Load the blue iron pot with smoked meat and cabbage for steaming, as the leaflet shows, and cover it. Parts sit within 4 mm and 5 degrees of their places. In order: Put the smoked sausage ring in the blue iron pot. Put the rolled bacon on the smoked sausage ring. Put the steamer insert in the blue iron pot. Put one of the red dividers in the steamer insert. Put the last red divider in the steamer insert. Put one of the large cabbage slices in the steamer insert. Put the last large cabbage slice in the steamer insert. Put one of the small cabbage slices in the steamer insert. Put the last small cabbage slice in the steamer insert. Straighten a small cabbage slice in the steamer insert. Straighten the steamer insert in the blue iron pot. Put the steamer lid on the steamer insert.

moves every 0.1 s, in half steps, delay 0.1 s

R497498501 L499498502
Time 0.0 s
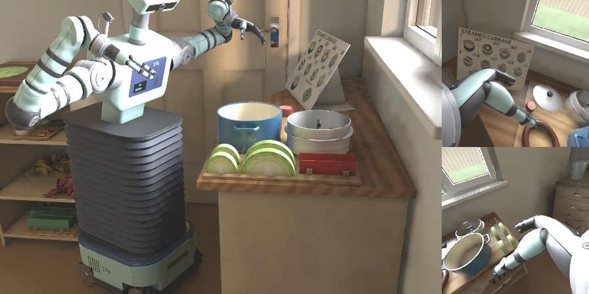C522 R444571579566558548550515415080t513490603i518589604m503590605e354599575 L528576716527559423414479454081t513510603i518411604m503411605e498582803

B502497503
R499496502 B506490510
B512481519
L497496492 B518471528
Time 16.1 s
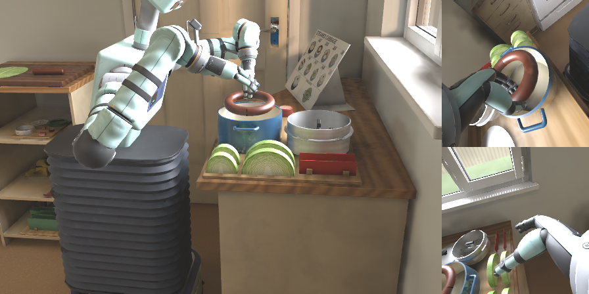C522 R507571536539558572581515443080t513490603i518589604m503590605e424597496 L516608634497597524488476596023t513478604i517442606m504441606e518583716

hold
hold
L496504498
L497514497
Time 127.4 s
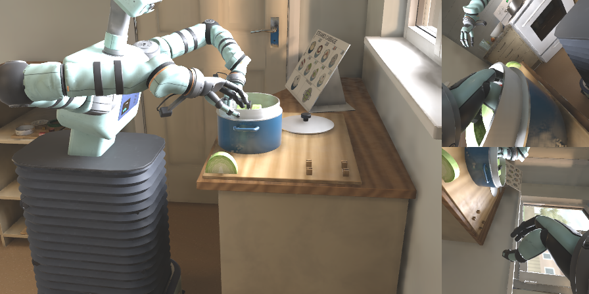C522 R507582511575565488536474589030t513518605i518561605m503562606e394557483 L502624620496599484517517597077t512505604i518415606m503415606e486567717

hold
Lt498498501i500493498m500494500
Lt497498501i501491497m500491498
Li501492497m500491498
Lt497501499i501494497m500493498
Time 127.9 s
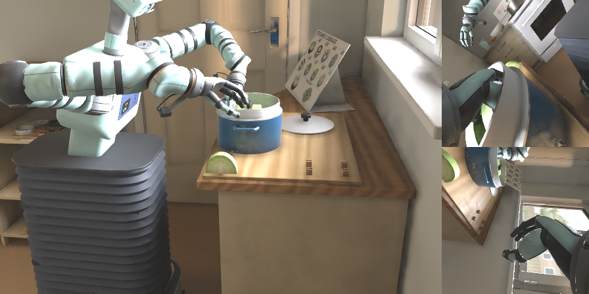C522 R507582511575565488536474589030t513518605i518561605m503562606e394557483 L502624621497599484517516597081t510504605i518409604m503409605e486567717

Lt497506498i500499500m500499501
Lt498508497i500502501m500502501
Lt500505499
Lt501502500i500503501
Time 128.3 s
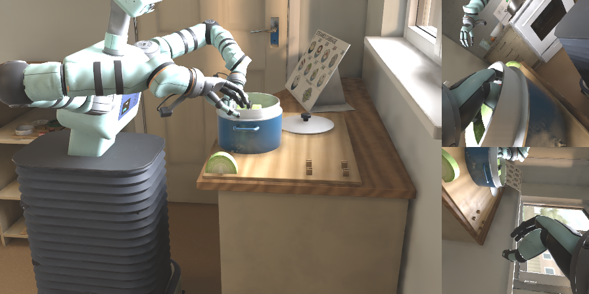C522 R507582511575565488536474589030t513518605i518561605m503562606e394557483 L502624621496599484517517597081t507510603i518407603m503406605e486568717

Lt502500500i500501500
L497498501t501500500
hold
Li500501501
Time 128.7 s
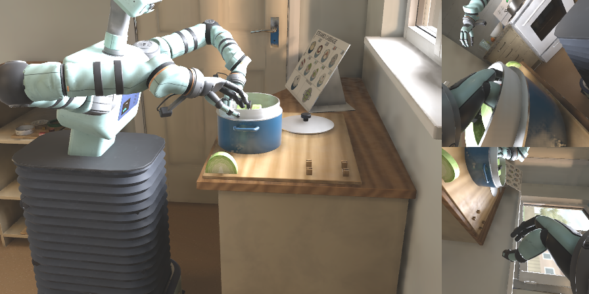C522 R507582511575565488536474589030t513518605i518561605m503562606e394557483 L502624621496599484517517597081t509511603i518409603m503406605e486568717

Lt500499500i500502501
L499490502i500500501
L499482502i500498499
L499468502t501499501
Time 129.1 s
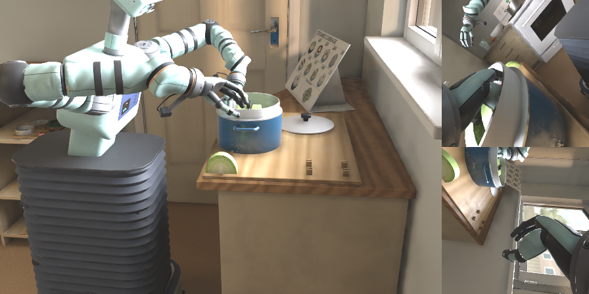C522 R507582511575565488536474589030t513518605i518561605m503562606e394557483 L502623621496599484517517597081t509509603i518409603m503406605e486567717

L498454504
L498434504
Re507500499 L499418502t500501500e489464499
L499424502t500501500
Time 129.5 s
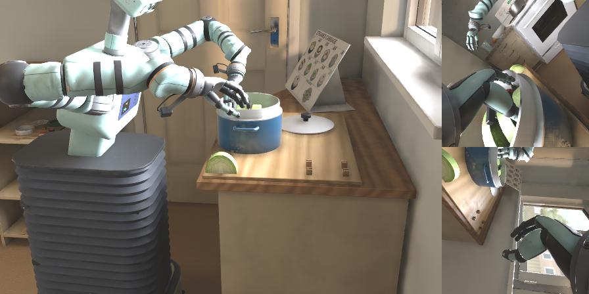C522 R507582511575565488536474589030t513518605i518561605m503562606e394557483 L502614621497599484517516597081t510509604i518410604m503406605e484564718

L497442501
L497468501
hold
hold
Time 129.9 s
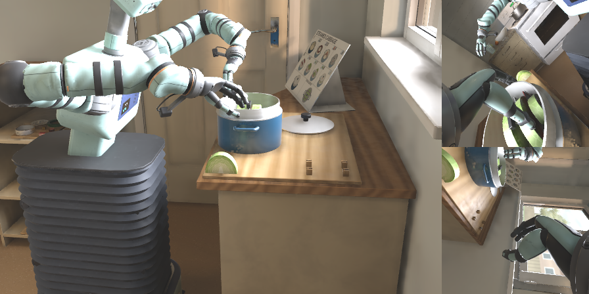C522 R506582511576564488536474589030t513518605i518561605m503562606e394557483 L502602621497599484517516597081t510509603i518410604m503406605e482558718

hold
Li500498499m500501500
Lt502501500i500499500m500502500
Lt502504498i500497499m500500499
Lt502510496i500492496m500494496
Lt503513493i500488492m500492494
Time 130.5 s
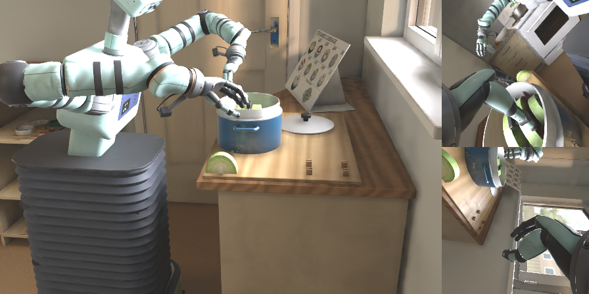C522 R507582511575565488536474589030t513518605i518561605m503562606e394557483 L502602621497599484517516597081t511512602i518408603m503407604e482558718

Lt501515491i500486490m500486490
Lt502513489i500488490m500490492
Lt501508493i500493494m500493494
Lt499504496i500495496m500495496
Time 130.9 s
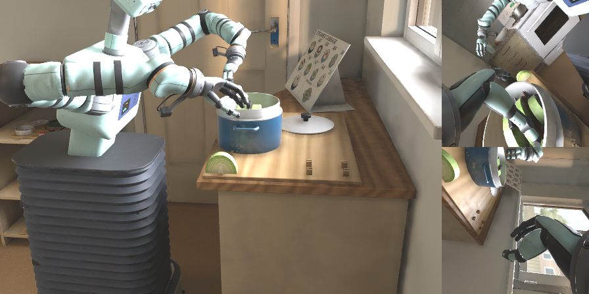C522 R507582511575565488536474589030t513518605i518561605m503562606e394557483 L502602621497599484517516597081t514530591i518393592m503393594e482558718

Lt499501498
L498496499502500501500
L496494494505498504500
L495492487510494507500
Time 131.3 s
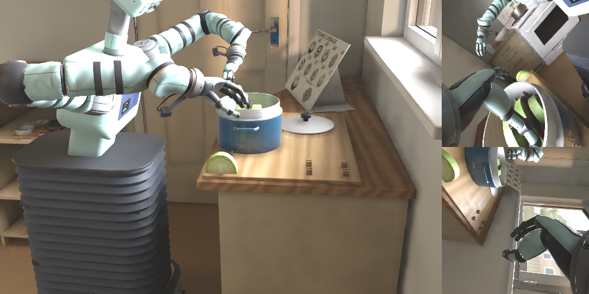C522 R507582511575565488536474589030t513518605i518561605m503562606e394557483 L502602621496599485517515597081t513531589i518390590m503390591e482558717

L496490480516492509500e526496468
L495488473521488512500e531496461
L493486466525482513500e533486447
L494482460530474511500e533478438
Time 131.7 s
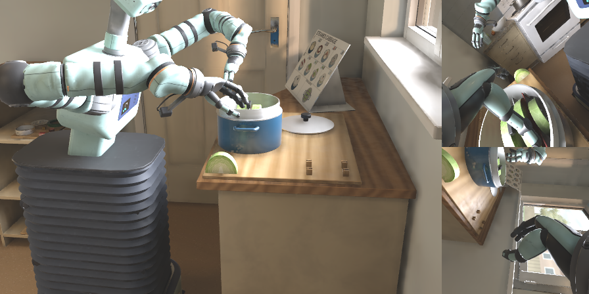C522 R507582511575565488537474589030t513518605i518561605m503562606e394556483 L501600615487599500506501600081t513531589i518390590m503390591e489555708

L494480455533468509500e533478427
L494476447533460504500e531476417
L494472440532454497500e526474409
L494466436528448491500e518470403
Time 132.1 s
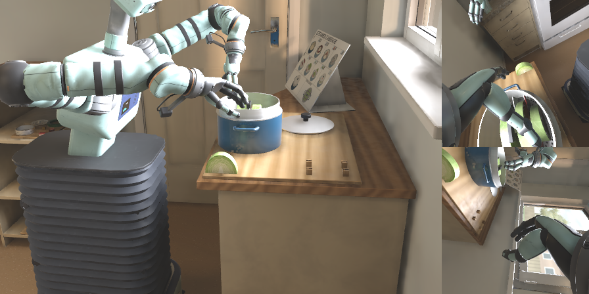C522 R507582511575565488537474589030t513518605i518561605m503562606e394556483 L500596606480596519482478596081t513531589i518390590m503390591e494551695

L494466431525440485500e512472398
L494462427516436479500e501468397
L491460423508436473500e492468397
L488460424499438469500e486474401
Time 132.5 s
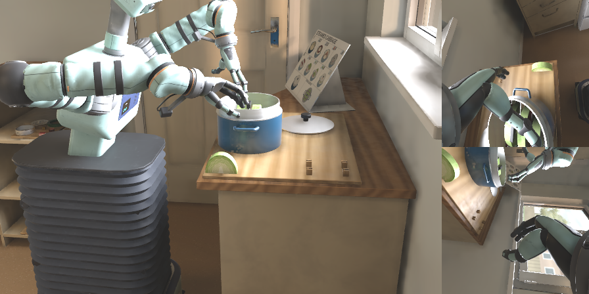C522 R507582511575565488537474589030t513518605i518561605m503562606e394557483 L500589590481595526439468573081t513531589i518390590m503390591e496544673

L486460425492440465500e478476404
L484462429485446465500e474482411
L482462434480452467500e472486421
L480464443478460470500e472490432
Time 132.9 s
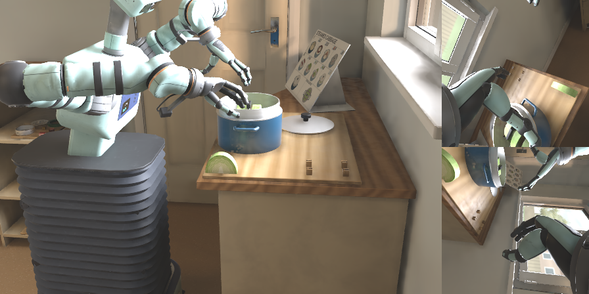C522 R507582511575565488536474589030t513518605i518561605m503562606e394556483 L497581573496599514409491540081t513531589i518390590m503390591e491538653

L482468452479468473500e473492444
L483474464480476477500e479496455
L486480474483482484500e485500469
L491486485489490491500e491502481
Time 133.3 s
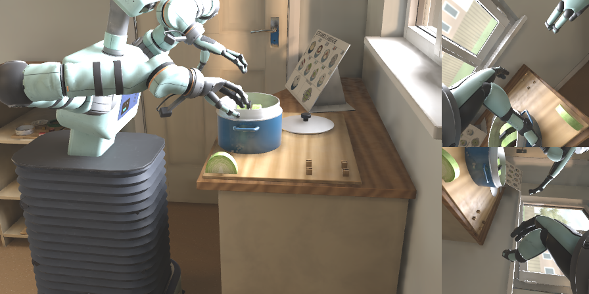C522 R506582511576564488536474589030t513518605i518561605m503562606e394556483 L495575562513599501402512518081t513531589i518390590m503390591e485535640

L495492496495496496500e498504490
hold
hold
hold
hold
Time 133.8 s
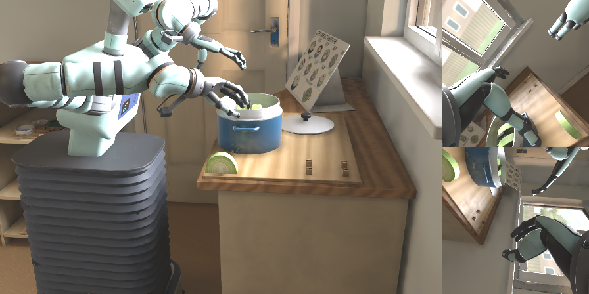C522 R507582511575565488536474589030t513518605i518561605m503562606e394556483 L494574560516599498402516515081t513531589i518390590m503390591e483535638

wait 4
L497510503t500497504i500505504m500504503
L497530503t500491508i500511508m500510508
L498556504t500489509i500513509m500512509
L498578504t500491506i500506504m500511507
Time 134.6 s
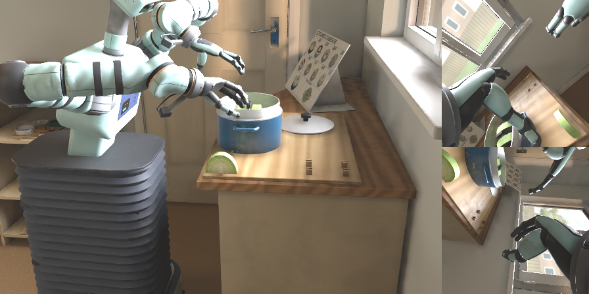C522 R506582511576565488536474589030t513518605i518561605m503562606e394556483 L494577560516599498402516515081t513528593i518395594m503394595e484536638

L499590502t500494503i500505503m500506503
L499594502t500496502i500503502m500503502e525558483
L497596503t500502499i500502501m500501500
L497596503t500500499i500505502m500503501
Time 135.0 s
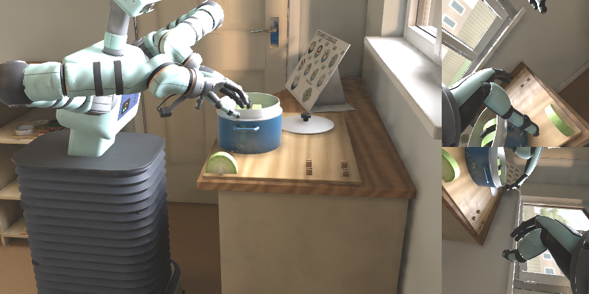C522 R507582511575565488536474589030t513518605i518561605m503562606e394556483 L494597560516599498402516515081t513518599i518404600m503404601e489545635

L498592504t500502499i500501501m500500501
L498584504t500498501i500499500m500499500
L497562503t500494503i500502501m500502501
L497538501t500499501i500499500m500500499
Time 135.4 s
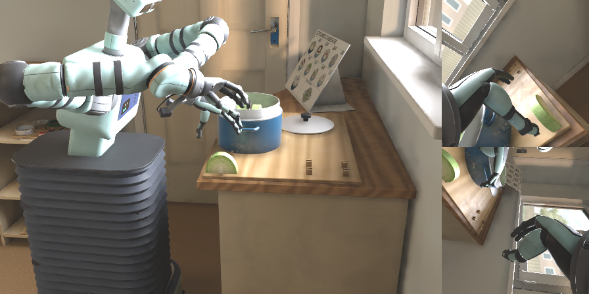C522 R506582511575565488536474589030t513518605i518561605m503562606e394556483 L494618561516599498402516515081t513518599i518405601m503405602e492556631

L499518502t499500500i500499500m500499500e507526499
Lt500501499
hold
hold
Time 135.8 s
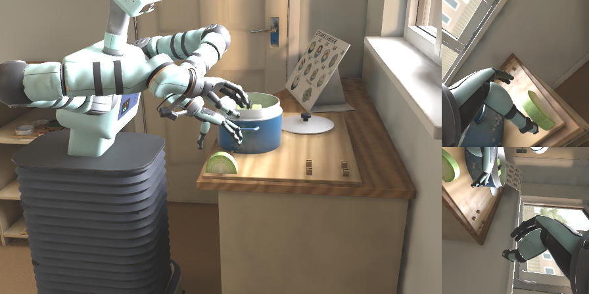C522 R507582511576564488536474589030t513518605i518561605m503562606e394556483 L494624560515599498402516515081t513516600i518405601m503404602e493561630

L497504503
L495514502
L495528502
L496538500
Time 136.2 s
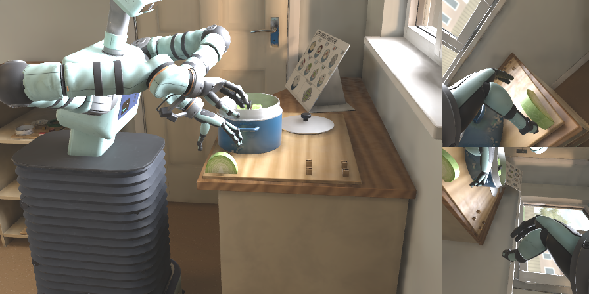C522 R506582511575565488536474589030t513518605i518561605m503562606e394556483 L494625561515599498402516515081t513516600i518405601m503404602e493562630

L497540501
L499538502
L498530504
L497520503
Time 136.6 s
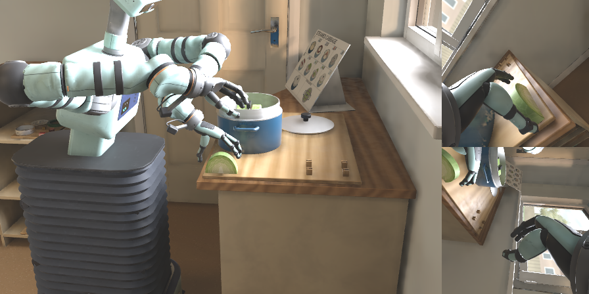C522 R507582511575565488536474589030t513518605i518561605m503562606e394556483 L493635560515599498402516515081t513516600i518405601m503404602e493567628

L497512503
L499506502
L499502502
hold
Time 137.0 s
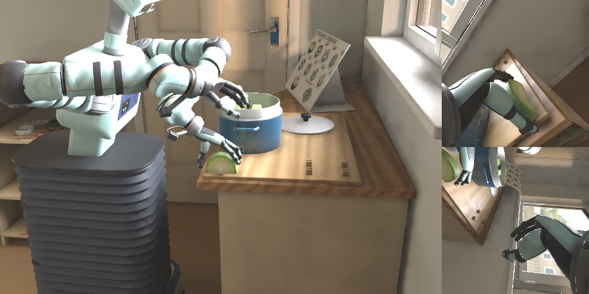C522 R506582511575565488536474589030t513518605i518561605m503562606e394556483 L493638560515599498402516514081t513516600i518405601m503404602e493570627

hold
hold
Lt500497503i500508504m500506503
hold
Li500507503m500506502
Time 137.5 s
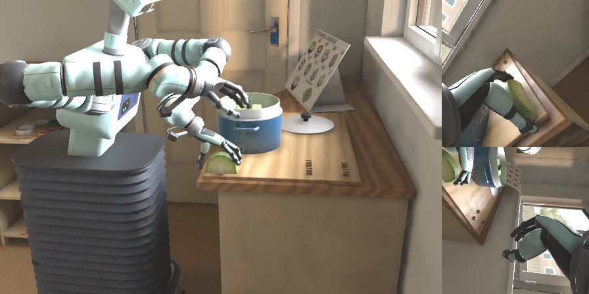C522 R507582511576565488536474589030t513518605i518561605m503562606e394556483 L493639560515599498402516515081t513516600i518406602m503405603e493570627

Lt500493503i500501501m500506501
Lt500493502
Lm500506500
Lt499500500i500502501m500501500
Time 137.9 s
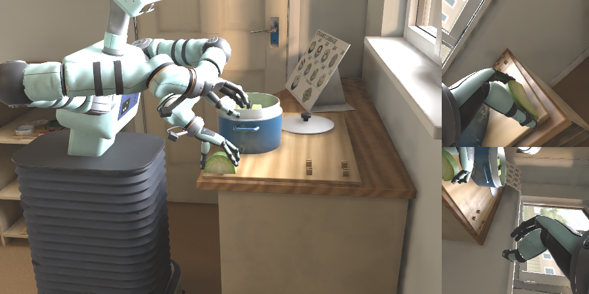C522 R507582511576565488536474589030t513518605i518561605m503562606e394556483 L493639560515599498402516515081t513510603i518411604m503413605e493570627

Lt500494502i500506502m500502501
Lt500487503i499509503m500504501
Lt500483504i499511503m500506501
Lt500484503
Lt500482503i500512502m500508500
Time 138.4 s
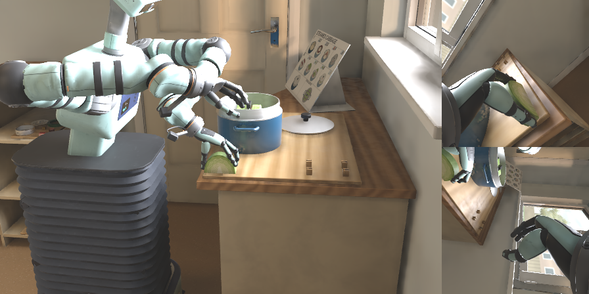C522 R506582511576565488536474589030t513518605i518561605m503562606e394556483 L493639560515599498402516515081t513508604i518415605m503414606e493570627

hold
hold
Li500510502
L499496502
L499492502
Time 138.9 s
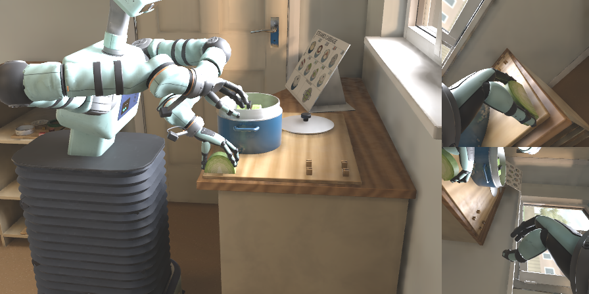C522 R507582511575565488536474589030t513518605i518561605m503562606e394556483 L493639560515599498402515515079t513507604i518416606m503415605e493570628

L498482504
L498470504499502497500
L503460508499508497500
L510452518500514500500
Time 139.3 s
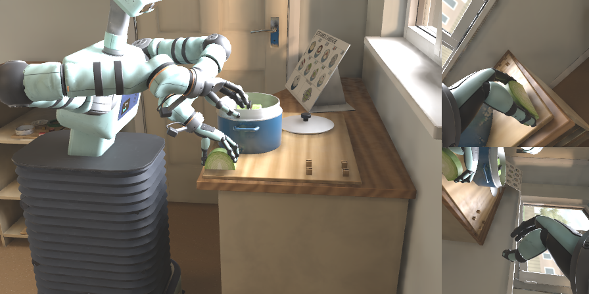C522 R507582511576565488536474589030t513518605i518561605m503562606e394556483 L493634561516599497403516516079t513507604i518416606m503415605e493568628

L514448526500524500500
L520446533500530500500
L523446537502534501500
L523448537502536501500
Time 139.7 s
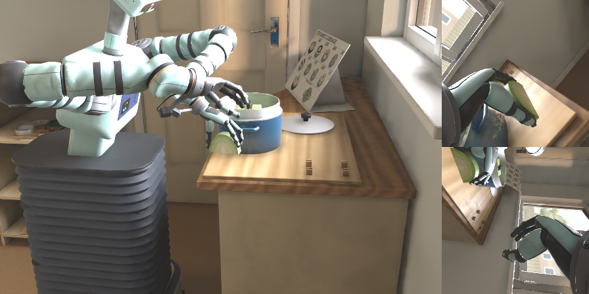C522 R507582511576565488536474589030t513518605i518561605m503562606e394556483 L497624566515599494407516534079t513507604i518416606m503415605e498563640

L525446538500534500500
L525446538500534500500
L523446537500536500500
L523446537500536500500
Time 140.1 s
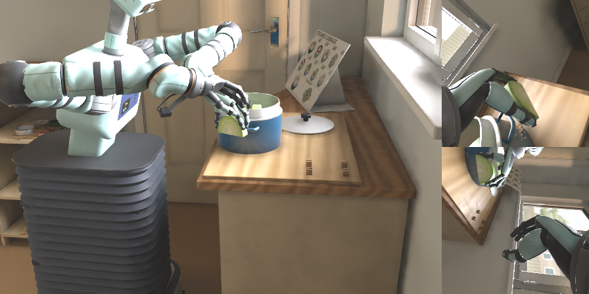C522 R507582511576564488536474589030t513518605i518561605m503562606e394556483 L503612574513599491420516558079t513507604i518416606m503415605e503563660

L525446538499534502500
L525446538499534502500
L525450538500536500500
L526456540500536500500
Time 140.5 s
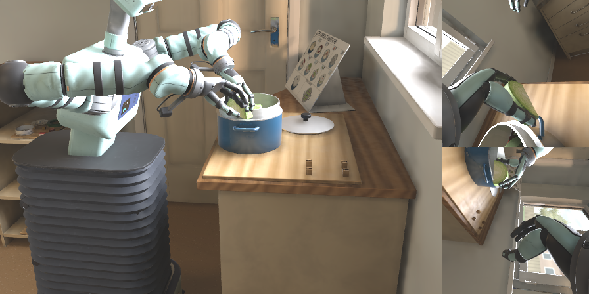C522 R507582511576564488536474589030t513518605i518561605m503562606e394556483 L508601582510599487438516577079t513507604i518416606m503415605e503563677

L528468544500534500500e492524556
L531482547500534500500
L536492552500534500500
L535496553501534498500
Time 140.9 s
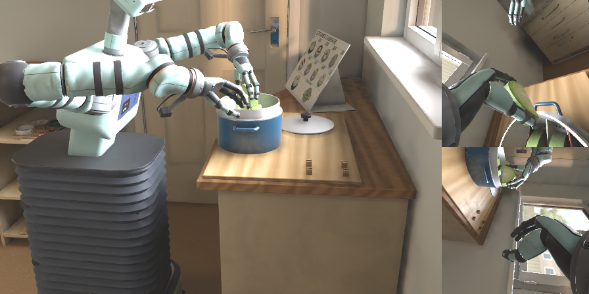C522 R507582511575565488536474589030t513518605i518561605m503562606e394556483 L515596591506599485461516591079t513507604i518416606m503415605e500567691

L535498553503534499500
L533500553502532501500
L533502553500532500500
L535506553500534500500
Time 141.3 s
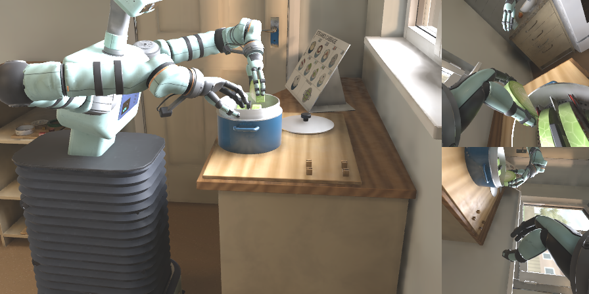C522 R507582511576565488536474589030t513518605i518561605m503562606e394556483 L523596602502599485484516598079t513507604i518416606m503415605e498573699

L534510551500534500500
L533510548501532498500
L526508540501526498500
L516504527502518501500
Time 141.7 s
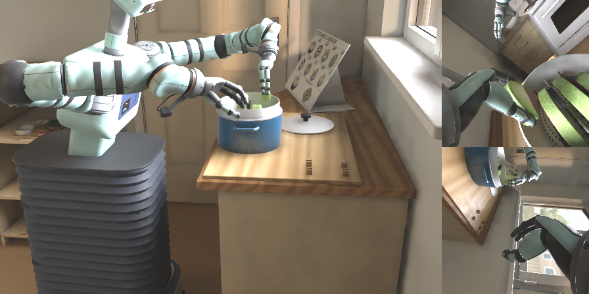C522 R507582511575565488536474589030t513518605i518561605m503562606e394556483 L531598613499599484509516598079t513507604i518416606m503415605e497579701

L508500517502510501500
L501498507501504498500
hold
hold
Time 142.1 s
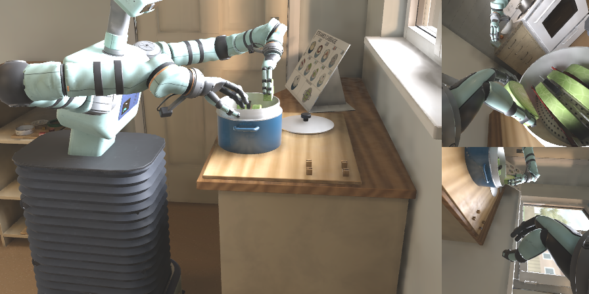C522 R507582511575565488536474589030t513518605i518561605m503562606e394556483 L532599616498599484516516597079t513507604i518416606m503415605e498580701

L499504502
L500514500t501483503i499509502
L500526500
L497538501
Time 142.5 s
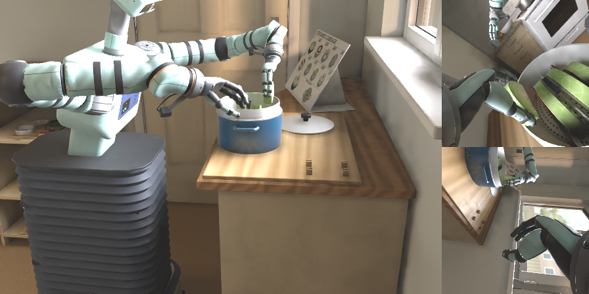C522 R507582511575565488536474589030t513518605i518561605m503562606e394556483 L533602615498599485515516598079t513507604i518416606m503415605e498581701

L497544503
L499546502
L499548502
L499546502
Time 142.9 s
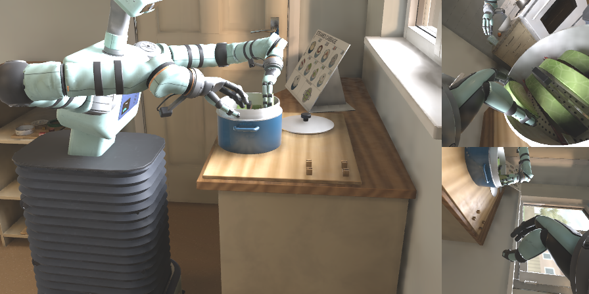C522 R507582511575565488536474589030t513518605i518561605m503562606e394556483 L533612615498599484515516598079t513507604i517415606m503415605e497587702

L499542502
L499536502
L497526501
L497518501
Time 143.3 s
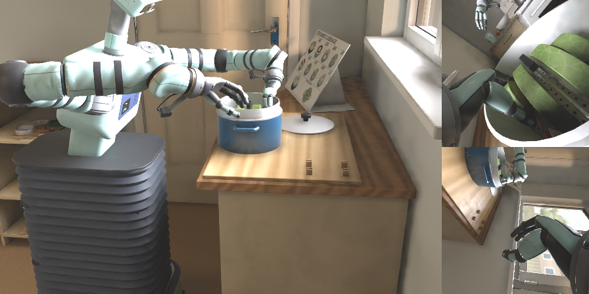C522 R507582511575565488536474589030t513518605i518561605m503562606e394556483 L533622615498599484516516598079t513507604i517415606m503415605e496593702

L497510501
L499506502
hold
Lt499484503i500509502m500507501
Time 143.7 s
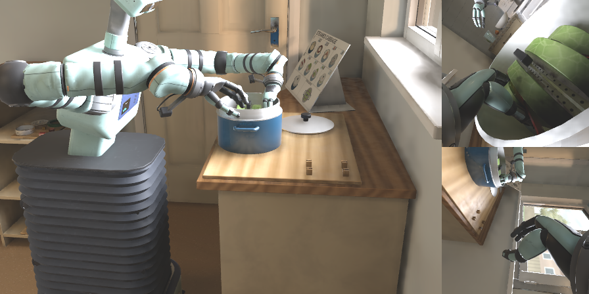C522 R507582511575565488536474589030t513518605i518561605m503562606e394556483 L533625615498599484515516598079t513507604i517415606m503415605e496595702

hold
hold
L497496503
hold
L497496501
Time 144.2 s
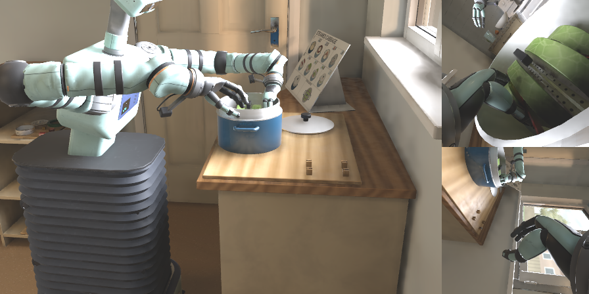C522 R507582511575565488536474589030t513518605i518561605m503562606e394556483 L533625615498599485515516598079t513507604i518415606m503415606e496595702

L496496500
L496496500498498499500
L497498501
hold
